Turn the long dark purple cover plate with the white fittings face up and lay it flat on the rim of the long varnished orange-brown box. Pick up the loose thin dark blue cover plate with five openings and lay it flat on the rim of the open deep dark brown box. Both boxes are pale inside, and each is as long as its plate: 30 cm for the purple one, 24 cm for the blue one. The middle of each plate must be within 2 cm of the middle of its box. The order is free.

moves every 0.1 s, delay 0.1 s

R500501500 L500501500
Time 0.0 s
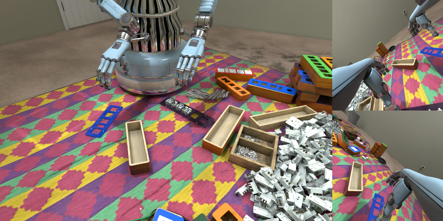C538 R446594427500600500459500409108t516523626i525655627m507655627r489656622l472656603e415522515 L518592431500600500541500591108t516477626i525345627m506345627r489344622l472344603e553490508

R500505501 L500504501
R501512502e500509501 L501511502e499506500
R501517502501500500500e498517501 L501517502501500500500e499511499
R500517500e497518500 L500517500e499512498
R499509497499500500500e498511499 L499509497499500500500e499508499
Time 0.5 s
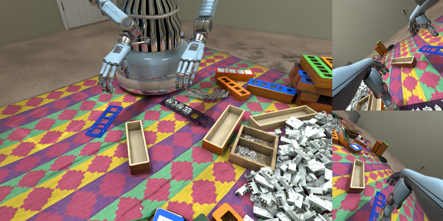C538 R447599428500600501459501409108t516523626i525655627m507655627r489656622l472656603e415525515 L518597432500600501541499591108t516477626i525345627m506345627r489344622l472344603e553493508

L499503497
R499500499
hold
hold
hold
hold
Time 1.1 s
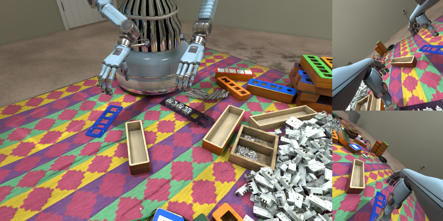C538 R446601427500600500459500409108t516523626i525655627m507655627r489656622l472656603e414528515 L518599431500600500541500591108t516477626i525345627m506345627r489344622l472344603e552496507

Lr500508502l500501501
Lr499536503l502522513
Li501500500r500573484l506564512
Lr501577459l508587481
Lr501551450l505566450
Lr501519470
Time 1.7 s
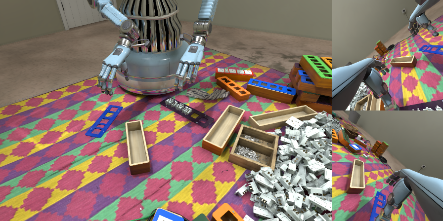C538 R446601427500600500459500409108t516523626i525655627m507655627r489656622l472656603e414528515 L518599431500600500541500591108t516477626i526345627m506345627r488427596l479426603e552496507

Lr501505487l501504473
Lt500501500r501501495l501501492
Lt500500499r501501497l501500495
Lr500500498
Rr500492502l500499501 Lt500502499r500500499
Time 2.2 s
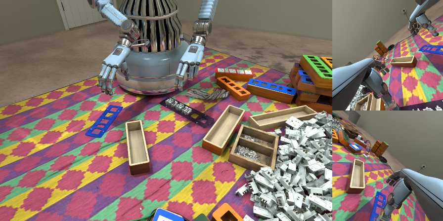C538 R446601427500600500459500409108t516523626i525655627m507655627r489656622l472656603e414528515 L518599431500600500541500591108t516476626i526345627m506345627r491437572l479439563e552496507

Rr499464503l502478513 Lt500501500
Ri501500500r500427484l506436512
Rr501423459l508412481
Rr501449450l505434450
Rr501481470
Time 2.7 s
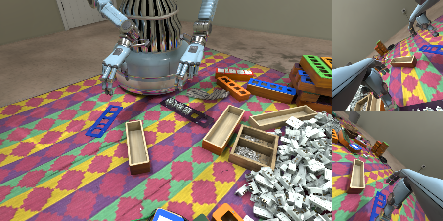C538 R446601427500600500459500409108t516522627i526655627m507655627r489568586l479565590e414528515 L518599431500600500541500591108t516477626i526345627m506345627r491437572l479439563e552496507

Rr501495487l500497476
Rr501499495l501499495
Rr501499497l501500497
Rr500500498l501500497
Rl501500497
Rr500500499l501500498 Le496501504
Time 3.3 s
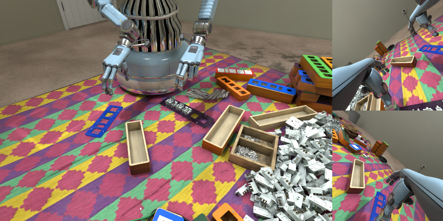C538 R446601427500600500459500409108t516523626i526655627m507655627r491563573l479561566e414528515 L518599431500600500541500591108t516477626i526345627m506345627r491437572l479439563e552496507

Rl501500498
Le495501505
hold
Le496501504
hold
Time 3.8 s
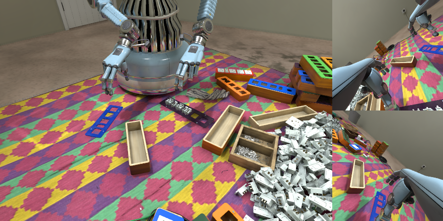C538 R446601427500600500459500409108t516523626i526655627m507655627r491563572l479561563e414528515 L518599431500600500541500591108t516477626i526345627m506345627r491437572l479439563e550496509

Le494502505
hold
Le493502506
hold
R500501499t500505500i500494500m500494500 L499501500t500495500i500506500m500506500e490503507
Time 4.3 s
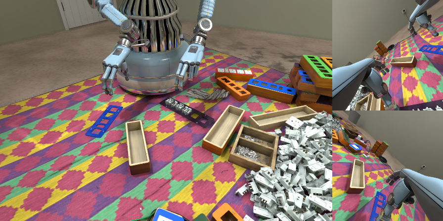C538 R446601427500600500459500409108t516523626i526655627m507655627r491563572l479561563e414528515 L518599431500600500541500591108t516477626i526345627m506345627r491437572l479439563e547498511

R501499497499498500500t500508502i500488500m500488500 L497502499t500491502i500512500m500512500
R501495493499496500500t500510501i500488500m500488500 L493504498501500500500t500490501i500512500m500512500
R502491486498492500500t500510500i500488500m500488500 L486507495502501501500t500490500i500512500m500512500
R502487480498488499500t500513500i500488500m500488500 L478508492502502501500t500488500i500512500m500512500
R503483475497485499500t500509500i500488500m500488500 L471510491503502501500i500512500m500512500
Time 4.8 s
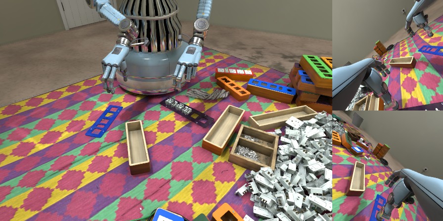C538 R447597422500600498468498405088t516535628i526639627m506639627r491563572l479561563e410528513 L513600429499600502542498591087t516465628i526361627m506361627r491437572l479439563e547500507

R503480472496484499500i500488500m500488500 L465511490503502501500t500493499i500512500m500512500
R503480474496483499500t500505499i500488500m500488500 L463513491504502501500t500495499i500512500m500512500
R501480476497482499500t500507500i500488500m500488500e466495478 L462513492504502502500t500494500i500512500m500512500
R500480479497483498500t500511500i500488500m500488500e464492477 L461513494504503502500t500489500i500512500m500512500
R500479482496483498500t500511500i500495500m500495500e464489477 L459512495505503501500t500490500i500511500m500512500
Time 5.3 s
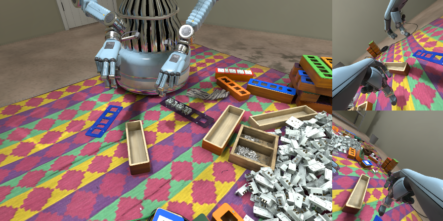C538 R448587409503600493496493400061t516544628i526621627m506621627r491563572l479561563e398527504 L495606425497600508545494589061t516456628i526379627m506378627r491437572l479439563e552505491

R499479484496483499500t500511499i500495500m500495500 L459512497505503501500t500489499i500505500m501505500
R498480486497483499500t500511499 L459512499504502502500t500489499i500504500m501504500
R497479489497482498500t500511499 L459511502504502502500t500489499m500502500
R496479492496482498500t500504500i499496499m500496499r500500499l501500499 L458511503504503501500t500497500i500501500m500501500
R494479495496483499500t500504499i500499500m500499500r499500500l501500500 L459512505504503501500t500496500i499504499m500504499r500500498l501500498e479515479
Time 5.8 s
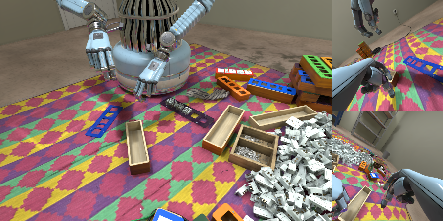C538 R448575401508599489528487405035t516562627i526613627m506613627r491563572l479561563e378519492 L473612424495599516549488586033t516439627i526390627m507389627r491437572l479439563e545515475

R493480498497483499500t500505500i500497500m500497500r500500499l501500499 L459511507504502502500t500496499i500501500m500501500r500500499l501500500
R491480500497483499500t500502500i500502501m500501501r500500501l501499500 L459511509504502502500t500496499
R489479502497483499500 L458511511505502502500t500496499i500498500m500498500r500500501
R488480505497482498500i500502500 L460511512505502501500i500499500m500499500
R485480508497482498500 L461510514504503501500
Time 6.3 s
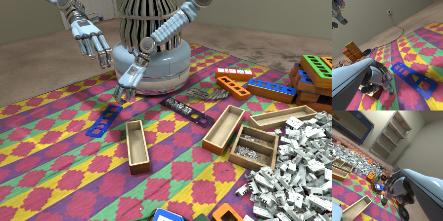C538 R444563400514598485557480420029t516567627i525612628m506611628r491563572l480561563e360503481 L450618429493597524553483583026t516433626i526391627m507391627r491437571l479439563e530523468

R483480511497483499500 L463511515503503502500e471508495
R483480512497483499500 L466512514503502502500
R481481515498483499500 L473515511503501501500
R478482517498483499500 L480517509502501501500
R476481520497482499500 L488519506501501501500e478504500
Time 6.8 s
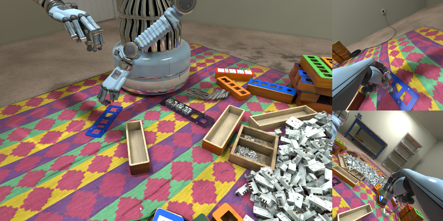C538 R436551406521596484579474444030t516566627i525612627m506612628r491562572l480560563e347480474 L431625436492595531557479579025t516432626i526390627m507390627r491437572l479439563e513527466

R475482522497482499500 L494521503
R476484521498484499500 L498519500
R479487518499486500500 L500515500
R485492513499490500500 L501512500
R491496508500494500500 L500508501
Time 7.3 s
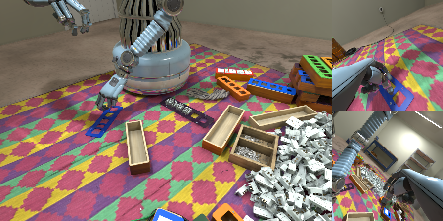C538 R423541417528595486591469472030t516566627i525612627m506612628r491562572l480560563e340463475 L427634438492594532558478579025t516432626i526390627m507390627r491437572l479439563e501529468

R496499504
R499501501500499500500
L500502500
hold
L500502500
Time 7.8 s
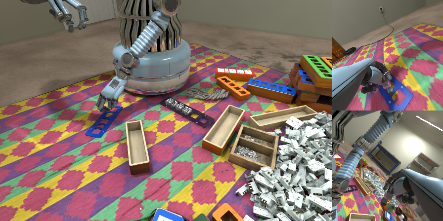C538 R421539419529595487592469477030t516566627i525612627m506612628r491562572l480560563e340461475 L427636438492594532558478579025t516432626i526390627m507390627r491437572l479439563e499529469

hold
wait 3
L499503501
hold
hold
hold
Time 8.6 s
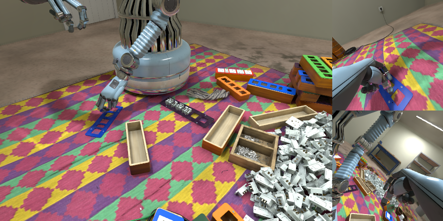C538 R421540419529595487592469477030t516566627i525612627m506612628r491562572l480560563e340461475 L427636438492594532558478579025t516432626i526390627m507390627r491437572l479439563e498529470

L501505499
L501508499
L500510500e487499501
L500512503e486499495
L499513504501500500500e487499487
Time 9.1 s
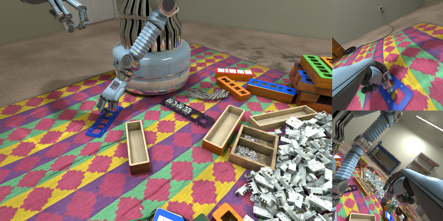C538 R421540419529595487592469477030t516566627i525612627m506612628r491562572l480560563e340461475 L427638438492594532558478579025t516432626i526390627m507390627r491437572l479439563e494528470

L498513503e487499481
L500511499e487498480
L501508498e488498486
L501506498e491498492
Le495499497
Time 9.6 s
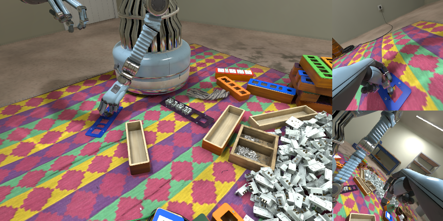C538 R421539419529595487592469477030t516566627i525612627m506612628r491562572l480560563e340461475 L427643439492594533558478578025t516432626i526390627m507390627r491437572l479439563e488527462

hold
Lm500498501
hold
L501504500t500499502i500502500m500501501
L502504499t500497501i500500501m500499501
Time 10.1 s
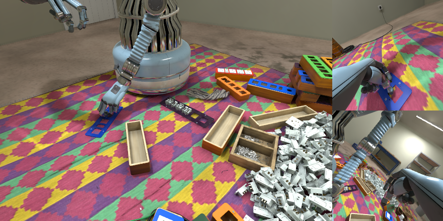C538 R421540419529595487592469477030t516566627i525612627m506612628r491562572l480560563e340461475 L427643438491594533558478578024t516432626i526390627m507392626r491437572l479439563e486527461

L505504498500500500500t500495501i500504500m500503501r500500498l501500499
L510504498t500492498i499506499m499506500r500501496l501500496
L515504499499499500500t500491497i499508498m499506499
L519504501t500504501i500498500m500497501r499499502l500500501
L522504500499500501500t500505501i501498501m500498502r499499502
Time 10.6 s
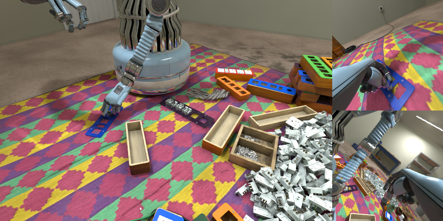C538 R421540419529595487592469477030t516566627i525612627m506612628r491562572l480560563e340461475 L431644437491595531558480579007t516421625i525398626m506397626r491438568l480439559e490528461

L524504499499500501500m500498502r500499502
L525505499499499501500t500501499r500499501
L524504501
L523504501499500500500
L519504501
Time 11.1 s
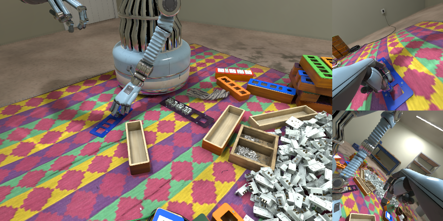C538 R421540419529595487592469477030t516566627i525612627m506612628r491562572l480560563e340461475 L442644437489595528559484579016t516427626i526395627m507395627r491437571l479439562e501528461

L515504502500499501500
L512504502m500500502
L508505501
hold
L504505501
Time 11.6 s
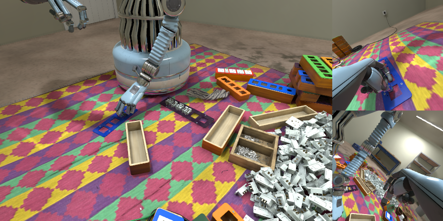C538 R421539419529595487592469477030t516566627i525612627m506612628r491562572l480560563e340461475 L447644437487596527559486580016t516427626i526395627m507395627r491437572l479439562e505528460

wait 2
L505504502501500499500t500502500i500498500m500497501
L508504503501501499500
L511504503501503498500m500497501
L513504502502504498500
L515504501503505498500
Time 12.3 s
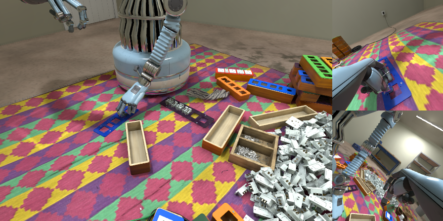C538 R421540419529595487592469477030t516566627i525612627m506612628r491562572l480560563e340461475 L449644437489596527561485578019t516429626i526393627m507393627r491437572l479439562e508528460

L517504501503507498500t500501502i500497500m499496501
L520504503503507498500t500502501
L520504504503507497500m499496502
L518504503502506497500t500500499
L514504502502505498500m500499502
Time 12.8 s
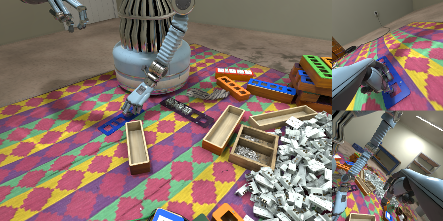C538 R421539419529595487592469477030t516566627i525612627m506612628r491562572l480560563e340461475 L457643438495595531569481569025t516430627i526391627m507388627r491437572l479439562e516526455

L511505502m500500502
L508504502502502499500t500500498m500501502
L506502502502501498500
L502499502501499498500t500499502i500505500m500499501
R500501500 L496495499498498499500t500496500m500499500
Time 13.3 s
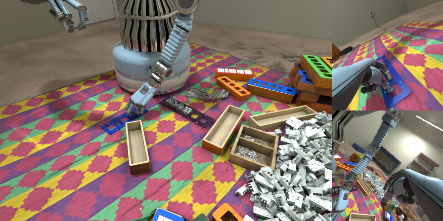C538 R421540419529595487592469477030t516566627i525612627m506612628r491562572l480560563e340461475 L462643438499594533573478565026t516432626i526391627m507388628r491437572l479439562e520525453

L490492493494496499500t500495500i500505500m500500499
L485494488490494498500i500505500
R501501500 L483497485487492497500t500498499
L482500484486491496500
L483501486487491496500
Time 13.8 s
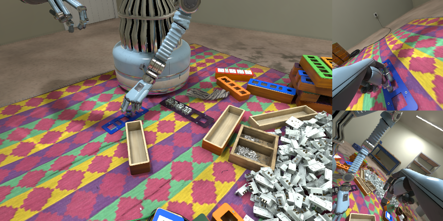C538 R421540419529595487592469477030t516566627i525612627m506612628r491562572l480560563e340461475 L456639433499598520566485573017t516426627i526398627m507388628r491437572l479439562e517527466

L485500490489494497500
L490500494493496498500t500501501i500502500m500502500
R500501500 L496501497t500495497i499505499m500509498r500500497l501500498
L498502499t500497500i499500500m500511500r499500500l501501500
L499502500499500500500t500500499i500498500m500505500r500500501
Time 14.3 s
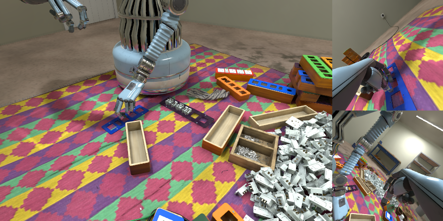C538 R421540419529595487592469477030t516566627i525612627m506612628r491562572l480560563e340461475 L450639428503600505558494581013t516425627i526401627m507391627r491437571l479439562e507528470

Lt500501501
Lt501495498i500504499m500502499r500500498l501500499
Lt500499500i501500500m500503500r499500500l501500500
L500503500t500496498i499503499m500504499r500500498l501500499
L500505500t500502501i500497501m500501501r500500501l501500501
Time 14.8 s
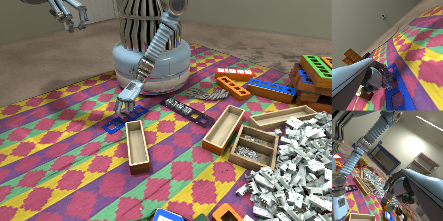C538 R421540418529595487592469477030t516566627i525612627m506612628r491562572l480560563e340461475 L449639428503600504558495582004t517420625i526402627m507399627r491437571l479439562e506528469

L500507501t500502501
L500508502
L500507501
L500506501
hold
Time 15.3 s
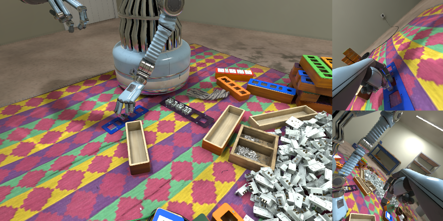C538 R421540418529595487592469477030t516566627i525612627m506612628r491562572l480560563e340461475 L449642428503600504558495581007t516423626i525399628m507399628r491437572l480440563e503529466

L500502500
hold
hold
L500503500
L500504500
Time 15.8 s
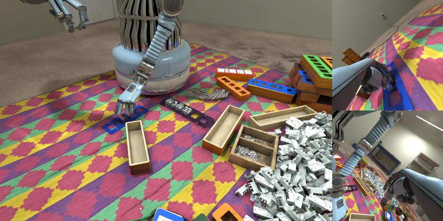C538 R421540418529595487592469477030t516566627i525612627m506612628r491562572l480560563e340461475 L450642428503600504558495581007t516423626i525399628m507400628r491437572l480440563e502529466

L499505501
L500507501
L500508500
L500507499
L499505499
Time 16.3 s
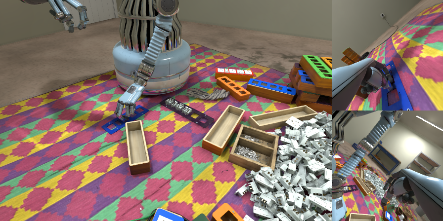C538 R421540419529595487592469477030t516566627i525612627m506612628r491562572l480560563e340461475 L450644428503600504558495581007t516423626i525399628m507400628r491437572l480440563e497528463

L500505500
hold
Lm500499500
hold
Lt500499499
Lt500497499i501503501m500505500
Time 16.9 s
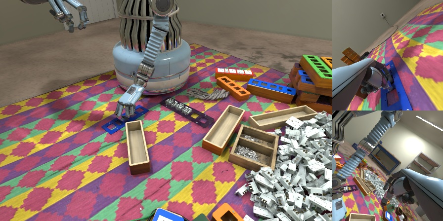C538 R421540419529595487592469477030t516566627i525612627m506612628r491562572l480560563e340461475 L449645428503600504558495582007t516424627i525400627m507400627r491437572l480440563e494528462

Lt500496499
Lt500497500i500504501m500505500
Lt501500500i499500501m500499500
Lt501498499i499500500m500500499r500500498l500500499
Lt501495498i499501500m500501499r500501496l501500496
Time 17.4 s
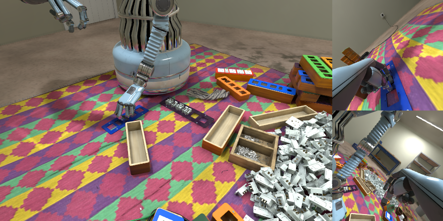C538 R421540419529595487592469477030t516566627i525612627m506612628r491562572l480560563e340461475 L449645428503600504558495582003t516423627i525404627m507404627r491437572l480440563e494528462

Lt501493498i500504500m500504499
Lr500500496l501500496
R500501500 Lr500500496l501500497
Lr499500496l501500497
Lr499500496l500500497
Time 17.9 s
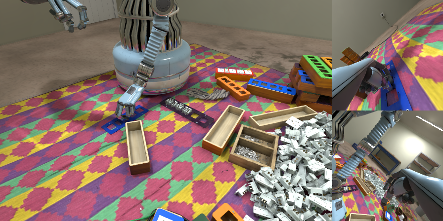C538 R421539419529595487592469477030t516566627i525612627m506612628r491562572l480560563e340461475 L449645428503600504558495582001t516423627i525407627m507404627r491438565l480439557e494528462

L502503501r499500496l500500497
hold
L501502500r500499497l500499497
L501502500
L501501500
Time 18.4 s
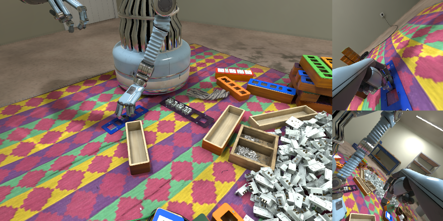C538 R421540419529595487592469477030t516566627i525612627m506612628r491562572l480560563e340461475 L449645428503600504558495582001t516422627i525406627m507404627r491438561l478438553e495528463

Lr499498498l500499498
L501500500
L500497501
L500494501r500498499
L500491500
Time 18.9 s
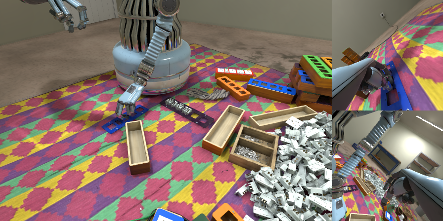C538 R421540419529595487592469477030t516566627i525612627m506612628r491562572l480560563e340461475 L449643428503600504558495581001t516422626i525406627m507403627r490437558l478437551e499529464

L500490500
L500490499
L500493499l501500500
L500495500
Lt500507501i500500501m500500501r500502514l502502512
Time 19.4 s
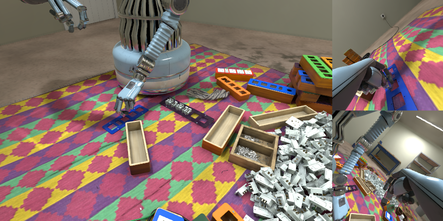C538 R421540419529595487592469477030t516566627i525612627m506612628r491562572l480560563e340461475 L449638428503600504558495581000t516418625i525407627m507407626r491435558l478437551e508528471

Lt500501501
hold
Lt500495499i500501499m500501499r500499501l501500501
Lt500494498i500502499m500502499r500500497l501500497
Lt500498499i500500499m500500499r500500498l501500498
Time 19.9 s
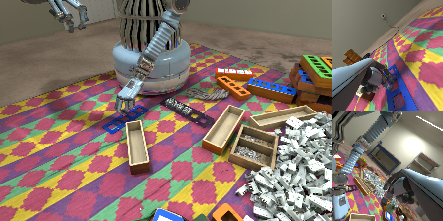C538 R421540419529595487592469477030t516566627i525612627m506612628r491562572l480560563e340461475 L449637428503600504558495582000t516419626i525407627m507407627r491437570l479439562e509528472

Lt500501500i500495500m500495500r500500501l501500501
Lt500504501i500493500m500493501r500500503l500500502
Li501494500m500494501l500500502
Li500496500
hold
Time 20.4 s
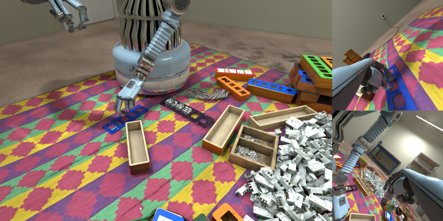C538 R421540419529595487592469477030t516566627i525612627m506612628r491562572l480560563e340461475 L449637428503600504558495581004t516421626i526400627m507400627r491437571l479439562e509528472

hold
Lt500501500
L501504500
L501506500500499500500
L500510501500498500500
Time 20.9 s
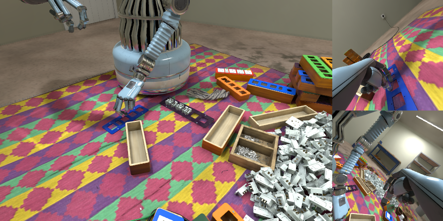C538 R421540419529595487592469477030t516566627i525612627m506612628r491562572l480560563e340461475 L450638428503600504558495582007t516422626i526399627m507400627r491437572l479439562e508528471

L499512501
L501513501500499500500
L501513501
L500512501501499500500
L500510499
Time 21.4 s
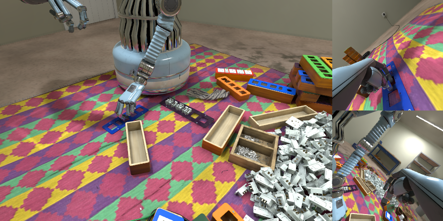C538 R421540419529595487592469477030t516566627i525612627m506612628r491562572l480560563e340461475 L450643429503600504556495583007t516423626i526399627m507400627r491437572l479439562e500529466

L500508499
L499506500
hold
Lm500499500
L501505501i500499501
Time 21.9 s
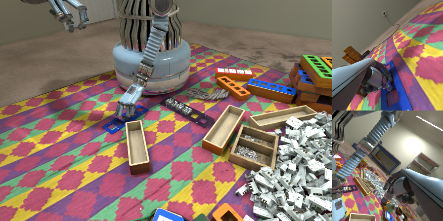C538 R421540419529595487592469477030t516566627i525612627m506612628r491562572l480560563e340461475 L450645428503600504555495583007t516424627i525400626m507400627r491437572l479439562e493528463

Li501498502m500498501
Lt501498499
Lt501499500i501503502m500504501
Li500504501
Li500504501m500505501
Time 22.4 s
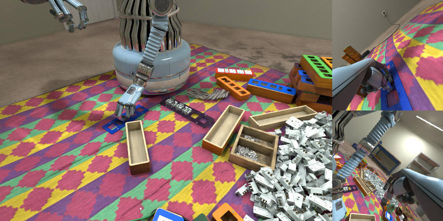C538 R421540419529595487592469477030t516566627i525612627m506612628r491562572l480560563e340461475 L449645428503600505555495583007t515426627i526403627m507402627r491437572l479439562e492528462

Lt501497499i500500501m500499500
Lt502494498i499500500m500500499r499500498l501500499
Lt502492498i499501500m500501499r500501496l501500496
L504505503499500500500t502492498
Lr500500496l501500496
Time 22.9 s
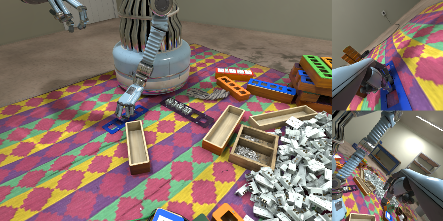C538 R421539419529595487592469477030t516566627i525612627m506612628r491562572l480560563e340461475 L449645428503600505555494583004t514425627i525405626m507404626r491438569l480439560e492528462

Lr500500496l501500497
L500504500500500500500r499500496l501500497
Lr499500496l500500497
R500502499 Lr499500496l500500497
L504504502r500500496l500500497
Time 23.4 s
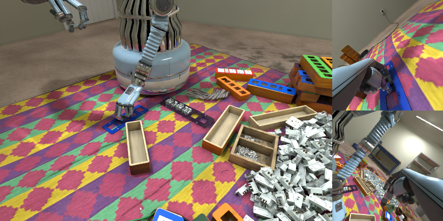C538 R421539419529595487592469477030t516566627i525612627m506612628r491562572l480560563e340461475 L448645428505600507555492583005t512428627i524407626m507406626r491439563l479439554e493528462

Lr500499497l500499497
L499504500500500500500
L500504500r499498498l500499498
hold
L501503502r499498499
